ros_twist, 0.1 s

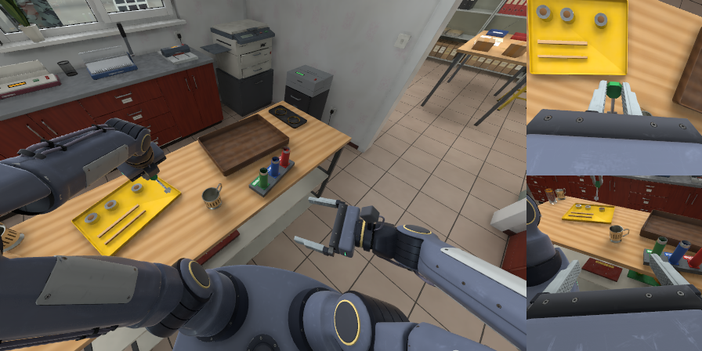R 270 -75 242, 31 88 -36, 95 -29 12, 110. L 360 435 239, 24 37 -90, 88 -48 3, 23. Base. Camera 46 11 685, 63 9 -77, 15 -99 0

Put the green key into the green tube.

right_twist: {linear: {x: 0.000, y: 0.000, z: 0.000}, angular: {x: 0.00, y: 0.00, z: 0.00}}
right_gripper: {position: 0.110}
left_twist: {linear: {x: 0.121, y: -0.244, z: 0.040}, angular: {x: 0.37, y: -0.19, z: 0.06}}
left_gripper: {position: 0.000}
cmd_vel: {linear: {x: 0.000, y: 0.000}, angular: {z: 0.00}}
